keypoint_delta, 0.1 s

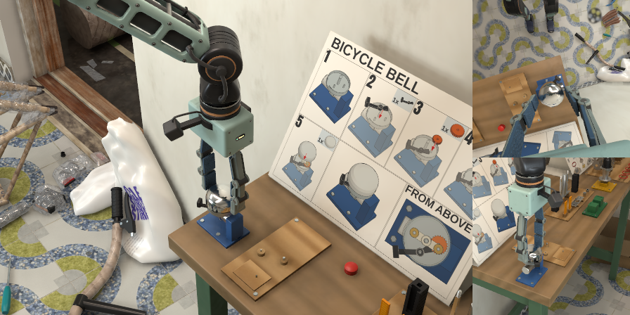R -32 928 924, 0 100 0, -64 0 77, 66. Base. Camera 1026, -1 68 73, 100 1 0

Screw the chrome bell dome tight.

R499500499515500516485500483
